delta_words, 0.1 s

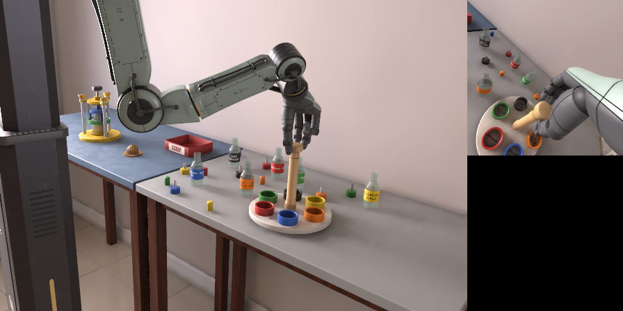R 176 352 1139, 0 100 0, 55 0 84, 49, tips 19 22 148, 31 90 150, 8 90 150, -13 48 79. Base. Camera 561, 1 32 95, 100 -4 0

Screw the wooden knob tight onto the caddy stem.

R right 1 near 1 ccw 19 tipleft 1 close 8t500504500i500496500m500495500r500500500 B500500500
